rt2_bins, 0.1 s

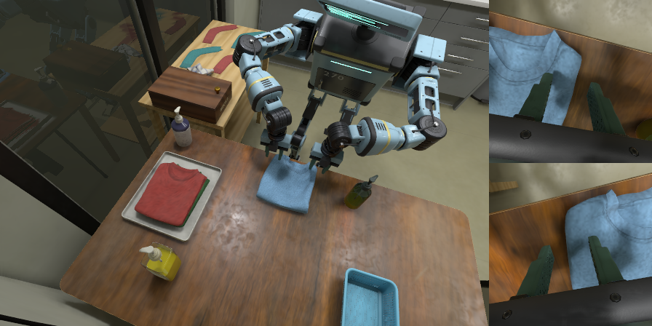R 584 -152 56, -1 5 -100, -10 99 5, 43. L 563 32 55, 1 -6 -100, -10 99 -6, 43. Base. Camera 1197 -29 871, -53 -22 -82, -43 90 4

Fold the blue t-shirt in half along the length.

0 128 128 128 128 128 128 155 128 128 128 128 128 128 155 128 128 128
